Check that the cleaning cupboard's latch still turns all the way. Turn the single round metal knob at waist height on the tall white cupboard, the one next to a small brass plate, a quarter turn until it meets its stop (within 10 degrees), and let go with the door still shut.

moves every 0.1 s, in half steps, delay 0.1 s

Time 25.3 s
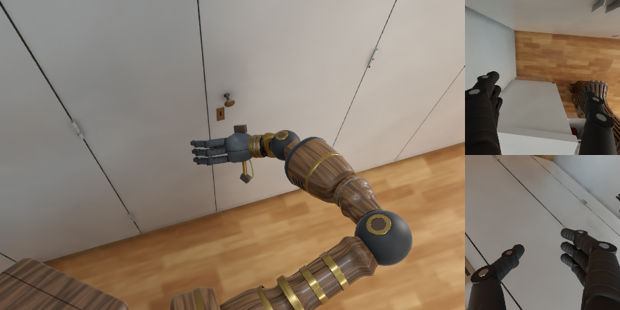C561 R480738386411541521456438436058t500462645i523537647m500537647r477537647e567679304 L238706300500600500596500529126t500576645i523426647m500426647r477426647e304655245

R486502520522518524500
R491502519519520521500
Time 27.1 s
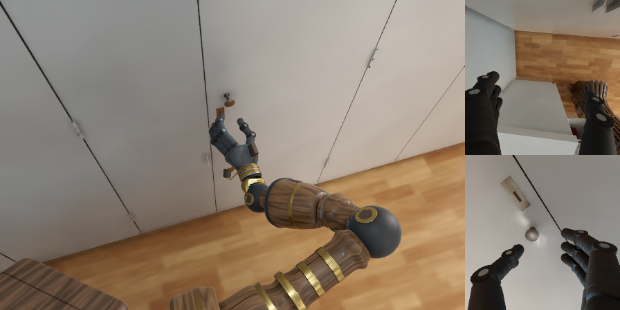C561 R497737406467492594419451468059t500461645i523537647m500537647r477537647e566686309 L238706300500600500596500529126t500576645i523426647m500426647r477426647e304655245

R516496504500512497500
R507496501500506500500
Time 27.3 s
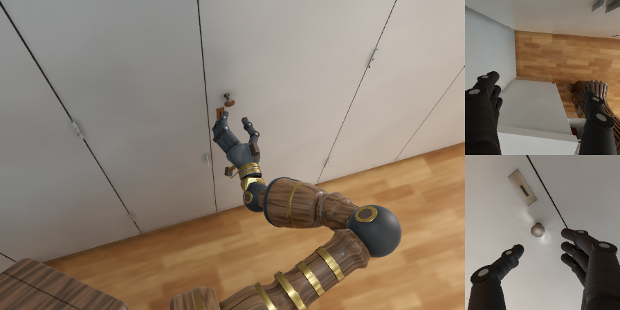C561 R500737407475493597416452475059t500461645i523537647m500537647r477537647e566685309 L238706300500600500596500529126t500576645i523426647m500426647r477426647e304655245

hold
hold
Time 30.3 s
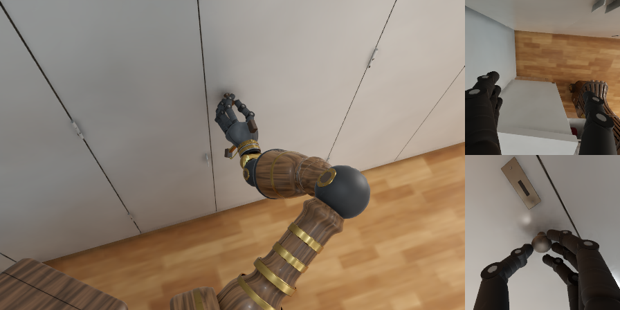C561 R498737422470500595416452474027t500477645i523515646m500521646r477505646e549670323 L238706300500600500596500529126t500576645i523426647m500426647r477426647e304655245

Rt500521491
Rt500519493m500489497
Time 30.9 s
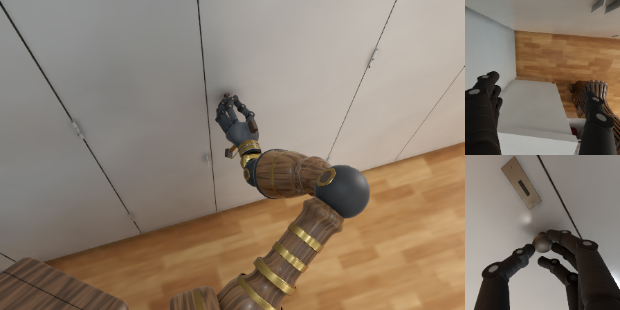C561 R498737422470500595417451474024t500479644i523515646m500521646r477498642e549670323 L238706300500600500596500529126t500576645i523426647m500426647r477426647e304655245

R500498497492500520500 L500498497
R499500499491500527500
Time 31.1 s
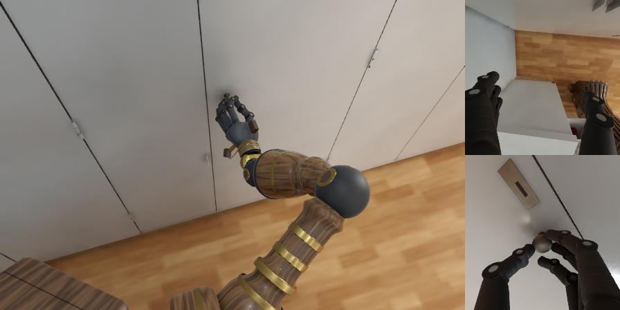C561 R498737422471500596420446475024t500479644i523514646m500521646r477498642e549670323 L238706299500600500596500529126t500576645i523426647m500426647r477426647e304655245

R499500499490500537500 L499502501
R500500500486500544500 L497502500
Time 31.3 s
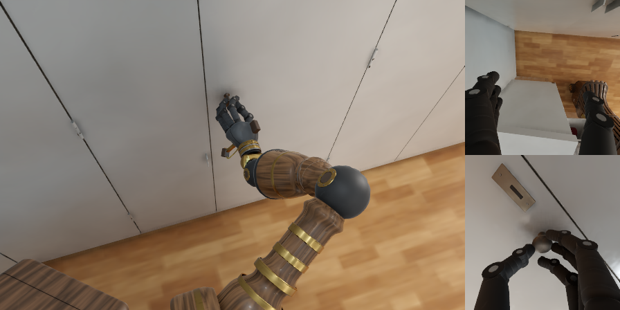C561 R498737422471500596427436477024t500479644i523514646m500521646r477498642e549670323 L238706300500600500596500529126t500576645i523426647m500426647r477426647e304655245

R500500497483500547500 L499500499
R500500497484500546500
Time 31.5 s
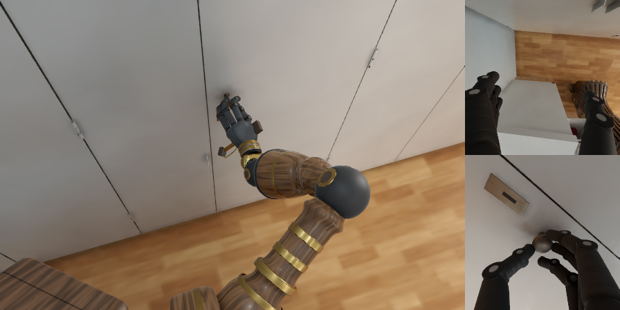C561 R499737422470500596435426480024t500479644i523514646m500521646r477498642e549671323 L238706300500600500596500529126t500576645i523426647m500426647r477426647e304655245

R499500499490500534500
R499500499493500521500
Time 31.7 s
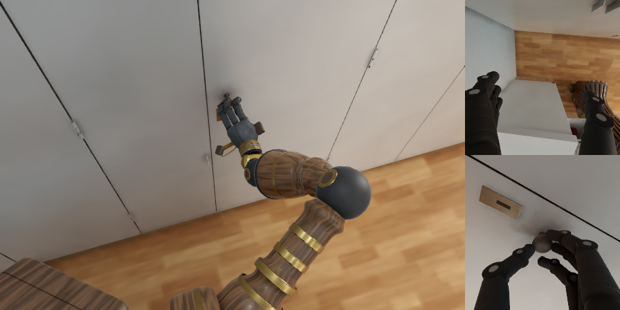C561 R499737422470500596452413486024t500479644i523514646m500521646r477498642e549671323 L238706300500600500596500529126t500576645i523426647m500426647r477426647e304655246

R499498499495500517500
R499498499495500517500
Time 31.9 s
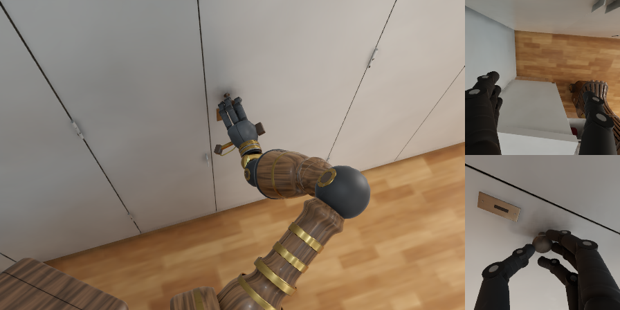C561 R499737422470500596457411487024t500479644i523514646m500521646r477498642e549671323 L238706300500600500596500529126t500576645i523426647m500426647r477426647e304655245

R499498499496500516500
R499498499495500517500
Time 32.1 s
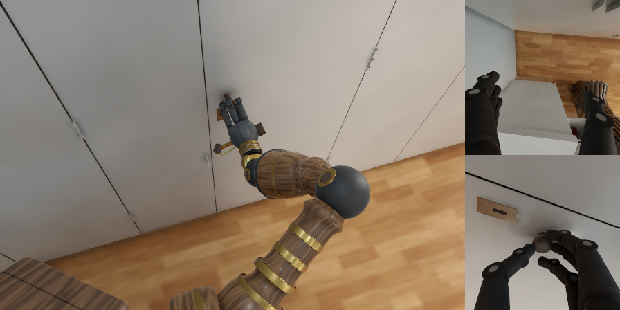C561 R499738422470500596464407489024t500479644i523514646m500521646r477498642e549671323 L238706300500600500596500529126t500576645i523426647m500426647r477426647e304655245

R499500499489500529500
R499500499487500540500
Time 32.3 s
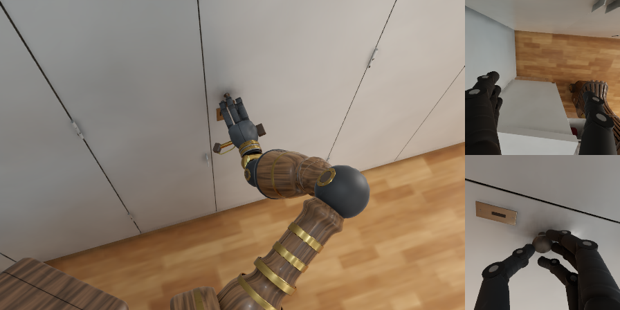C561 R499738422470500595469405490024t500479644i523514646m500521646r477498642e549671323 L238706300500600500596500529126t500576645i523426647m500426647r477426647e304655245

R499500499486500547500
R499500499484500548500
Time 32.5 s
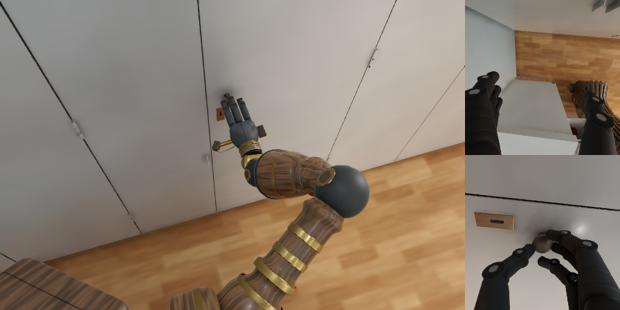C561 R499738422470500595488401496024t500479644i523514646m500521646r477498642e549671323 L238706300500600500596500529126t500576645i523426647m500426647r477426647e304655245

R499500499486500547500
R497500497486500547500
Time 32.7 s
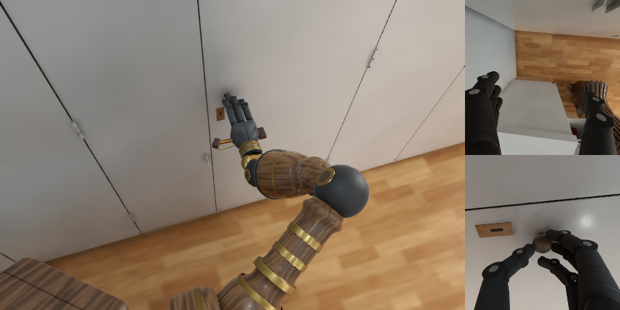C561 R499738422470500595506400502024t500479644i523514646m500521646r477498642e549671324 L238706300500600500596500529126t500576645i523426647m500426647r477426647e304655245

R497500497484500546500
R497500497484500546500
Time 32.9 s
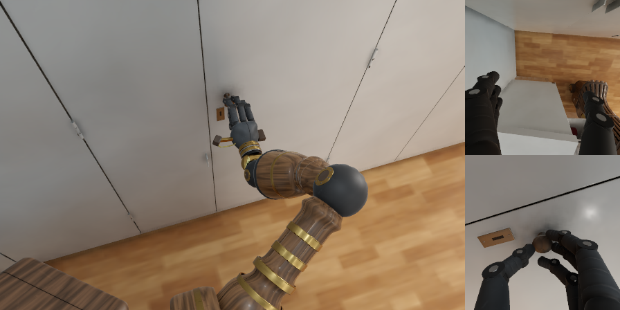C561 R499739422470500595524403507024t500479644i523514646m500521646r477498642e548671324 L238706300500600500596500529126t500576645i523426647m500426647r477426647e304655245

R497498497488500536500
R499498499492500526500
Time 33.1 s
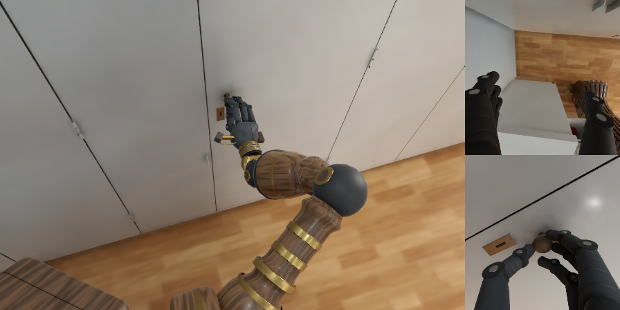C561 R499739422470500595536408512024t500479644i523514646m500521646r477498642e548671324 L238706300500600500596500529126t500576645i523426647m500426647r477426647e304655245

R499498499493500521500
R499498499493500519500
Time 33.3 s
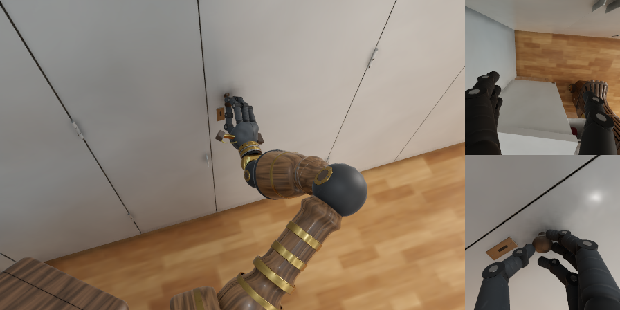C561 R499739422470500595545412514024t500479644i523514646m500521646r477498642e548671324 L238706300500600500596500529126t500576645i523426647m500426647r477426647e304655245

R499498499493500519500t500514495i500491497m500490497r500502502
R499498499492500520500t500515494i500490497m500489497r500502501
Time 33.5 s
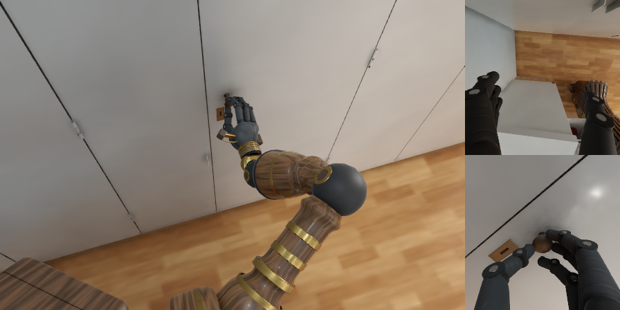C561 R499739422470500595553417517024t500479644i523514646m500521646r477498642e548671324 L238706300500600500596500529126t500576645i523426647m500426647r477426647e304655245

R499498499493500521500t500517493i500489496m500487496r500500501
R499498499495500520500t500520492i500489496m500486495r500498499
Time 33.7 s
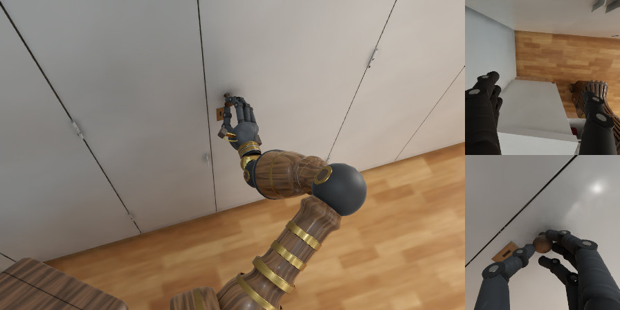C561 R498739422470501595558420519025t500479644i523514646m500522646r477499643e548671324 L238706300500600500596500529126t500576645i523426647m500426647r477426647e304655245

R499498499495500514500
R501498499501500499500m500485495
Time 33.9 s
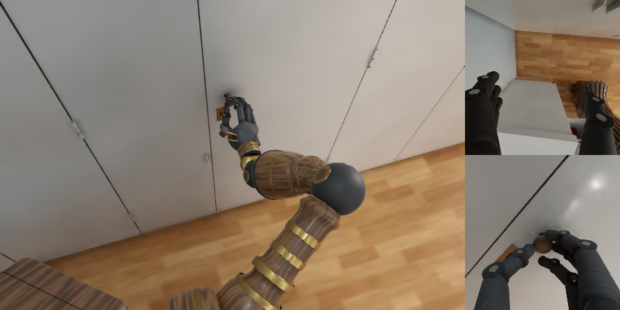C561 R498739422470500595564426520026t500479644i523513646m500523646r477498643e547671325 L238706300500600500596500529126t500576645i523426647m500426647r477426647e304655245

R503498500503500494500m500484495
hold
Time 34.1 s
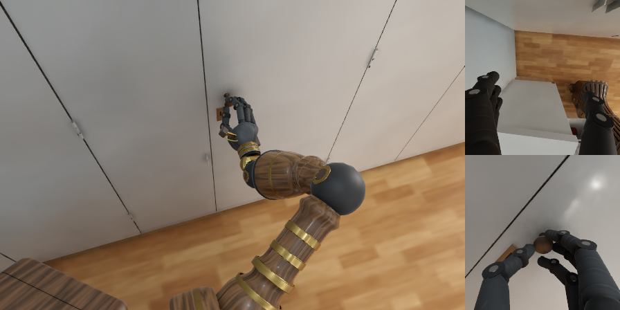C561 R498739422470500595563425520026t500479644i523513646m500523646r477497642e547671325 L238706300500600500596500529126t500576645i523426647m500426647r477426647e304655245

hold
hold
R501498499499500504500t500517494i500492497m500486496
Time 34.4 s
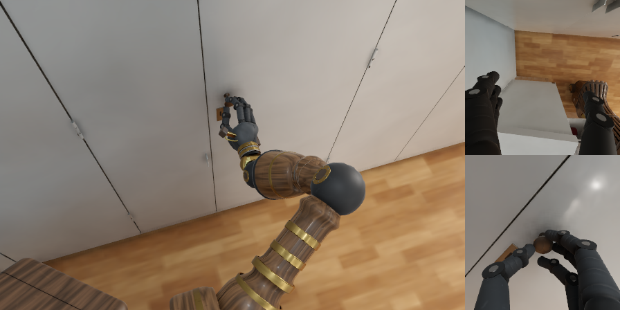C561 R498739422470500595563425520026t500479644i523513646m500523646r477497642e547671325 L238706300500600500596500529126t500576645i523426647m500426647r477426647e304655245

R501498499497500506500t500507498i500496499m500494499
R500498500499500504500t500499500i500501500m500501500r500501500
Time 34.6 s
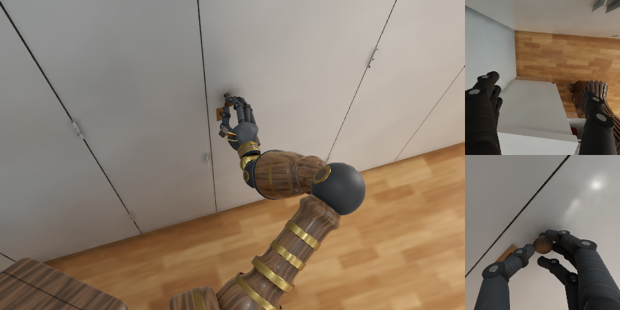C561 R498739422470500595563425520026t500479644i523513646m500523646r477497642e547671325 L238706300500600500596500529126t500576645i523426647m500426647r477426647e304655245

Rt500498500i500502500m500502500r500502500
R503500500t500498500i500504500m500503500r500504501 L501498499
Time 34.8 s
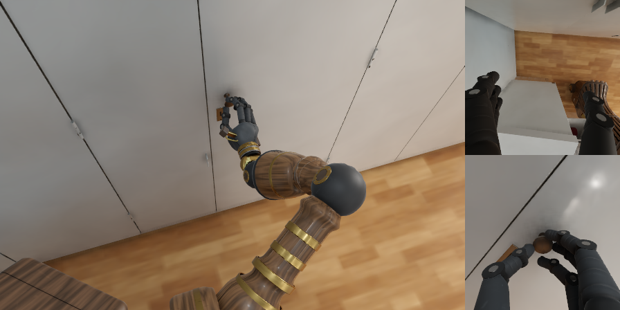C561 R498739421470500595565427520028t500478645i523513646m500523647r477497642e547671324 L238706300500600500596500529126t500576645i523426647m500426647r477426647e304655245

Rt500497500i500504500m500504500r500505501 L499500499
R500500497t500490500i500515500m500510500r500515502
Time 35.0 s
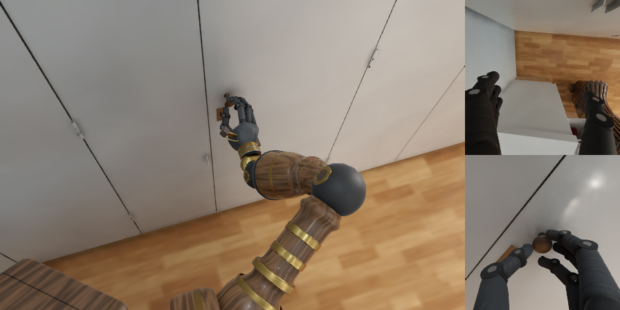C561 R498739422470500595565427520031t500476645i523515646m500524647r477499642e548671324 L238706300500600500596500529126t500576645i523426647m500426647r477426647e304655245

R501500490t500479499i500525499m500517500r500529504
R505500477500502500500t500477500i500522501m500521500r500536504 L501498499
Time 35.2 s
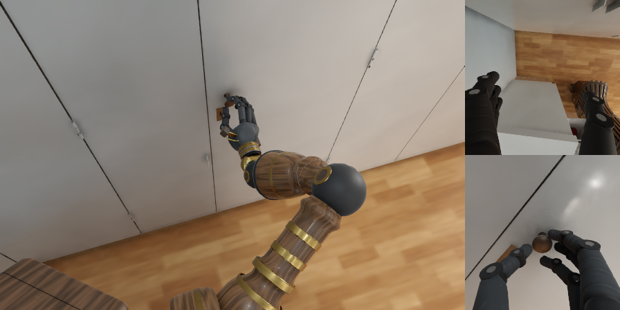C561 R498739421470500595565427520037t500473645i523519646m500528647r477503643e548671324 L238706300500600500596500529126t500576645i523426647m500426647r477426647e304655245

R508502463t500485500i500518500m500514500
R503508445500506500500t500494500i500509500m500505500r500520500
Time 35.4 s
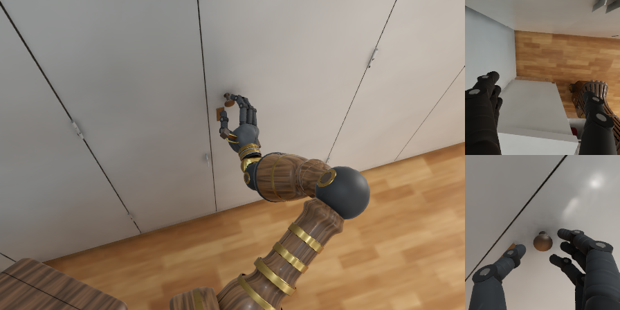C561 R499739419471500596565427520061t500460645i523535646m500540647r477524646e550672322 L238706300500600500596500529126t500576645i523426647m500426647r477426647e304655245

R500514431500512500500 L501498501
R494516425500514500500
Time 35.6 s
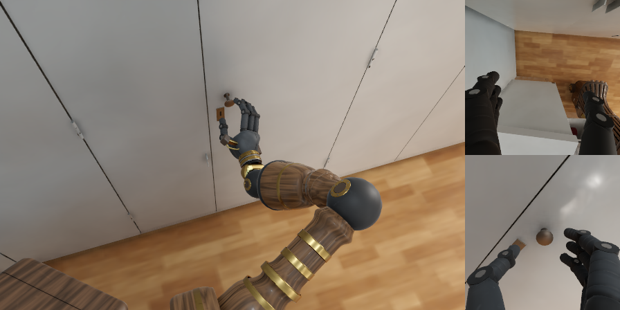C561 R499740414473500596565427519074t500454645i523543647m500546647r477538647e556676318 L238706300500600500596500529126t500576645i523426647m500426647r477426647e304655245

R490518427500516500500r500503500
R489516439500514500500
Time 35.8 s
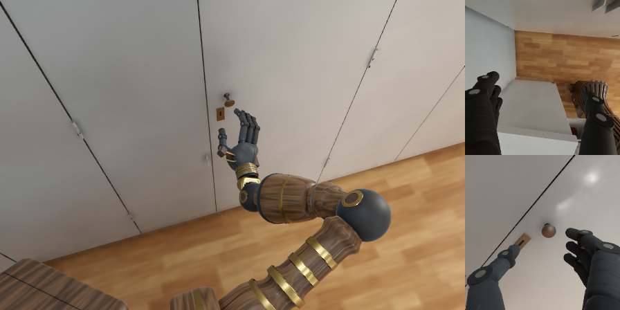C561 R499742407477500597566427516073t500454645i523544647m500545647r477542647e561680315 L238706300500600500596500529126t500576645i523426647m500426647r477426647e304655246

R489514454500512500500 L499500499
R491510469
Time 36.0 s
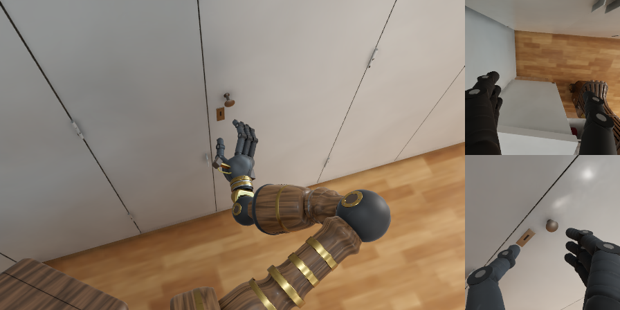C561 R497744398484501599567427512073t500454645i523544647m500545647r477544647e560680316 L238706300500600500596500529126t500576645i523426647m500426647r477426647e304655245

R494506483500504500500
R498502493
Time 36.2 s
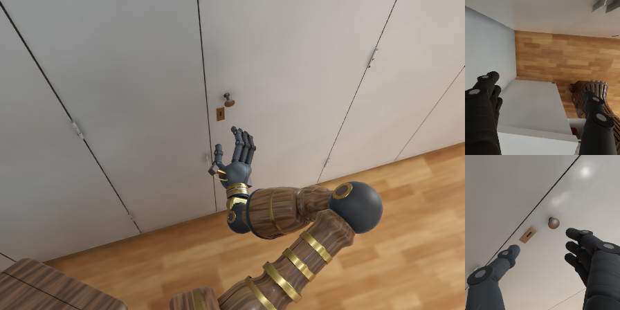C561 R496745395487501599567427510073t500454645i523544647m500545647r477544647e556679319 L238706300500600500596500529126t500576645i523426647m500426647r477426647e304655245

R500500497
hold
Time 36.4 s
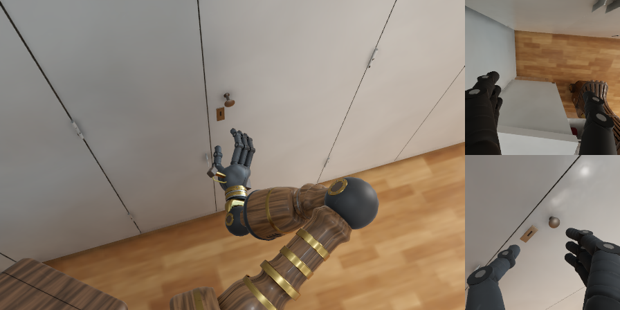C561 R496745394487501599568427509073t500454645i523544647m500545647r477544647e555678321 L238706300500600500596500529126t500576645i523426647m500426647r477426647e304655245

hold
R500498500
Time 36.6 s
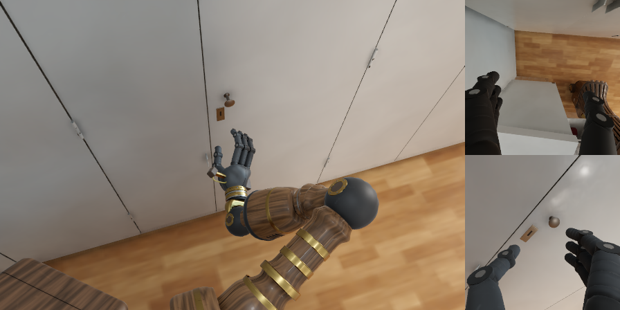C561 R496746394488501599568427509073t500454645i523544647m500545647r477544647e555678321 L238706300500600500596500529126t500576645i523426647m500426647r477426647e304655245

hold
hold
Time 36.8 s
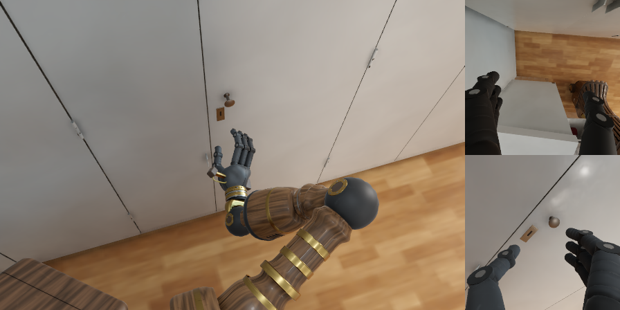C561 R496745394488501599568427509073t500454645i523544647m500545647r477544647e555678321 L238706300500600500596500529126t500576645i523426647m500426647r477426647e304655245

hold
hold
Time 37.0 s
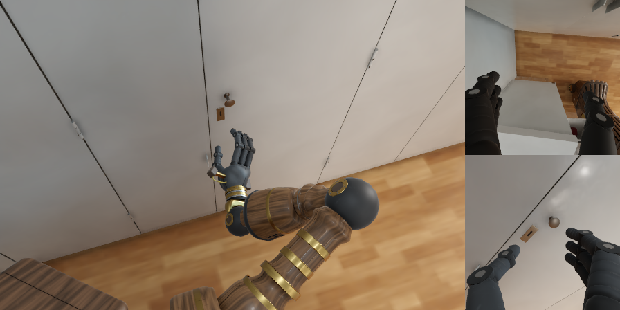C561 R496745394487501599568427509073t500454645i523544647m500545647r477544647e555678320 L238706300500600500596500529126t500576645i523426647m500426647r477426647e304655245

hold
hold
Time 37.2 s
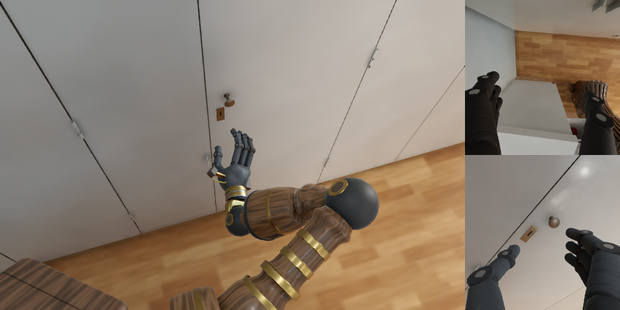C561 R496745394487501599568427509073t500454645i523544647m500545647r477544647e555678320 L238706300500600500596500529126t500576645i523426647m500426647r477426647e304655245

done
